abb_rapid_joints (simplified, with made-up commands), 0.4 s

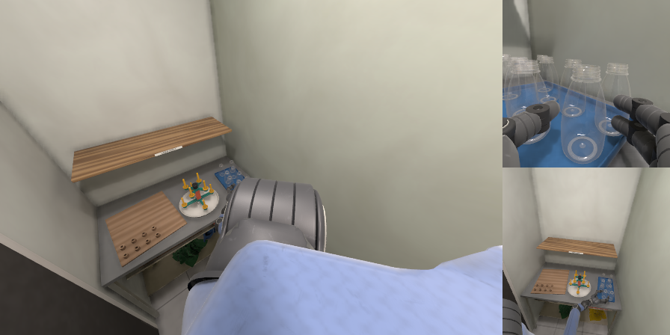R joints -4 10 38 75 51 -4 106, 370 -975 839, -2 -100 -7, -100 2 -1, 70, tips 0 -47 177, 15 45 178, -15 46 178. Torso joints 932. Base. Head -77 38. Camera 72 -92 1760, 18 -77 -62, -97 -23 0
MoveAbsJ [-3.7,9.6,37.5,74.9,51.5,-4.3,106.4], v10, fine, tool0;
g_MoveTo 70.0;
Set_thumb [0.0,-46.9,176.7];
Set_index [15.2,45.4,177.9];
Set_middle [-15.2,45.7,177.8];
Set_torso [931.8];
Set_base [0.0,0.0,0.0];
Set_head [-77.0,38.0];

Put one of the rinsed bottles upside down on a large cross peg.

MoveAbsJ [-3.8,9.4,37.4,75.6,51.6,-4.5,106.0], v10, fine, tool0;
g_MoveTo 70.1;
Set_thumb [0.0,-46.8,176.6];
Set_index [15.2,45.2,178.1];
Set_middle [-15.2,45.6,177.8];
Set_head [-76.9,38.0];
